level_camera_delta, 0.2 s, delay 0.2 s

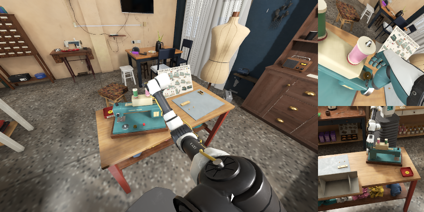R -6 466 641, 1 100 0, -17 0 99, 49, tips 10 13 124, 21 77 126, 4 77 125, -12 78 122, -27 80 109. Base. Head -39 38. Camera 682, 1 64 77, 100 -2 0

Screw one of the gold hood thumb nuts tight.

R500501495500500500497t506504500r500500500l500500500 B500500500
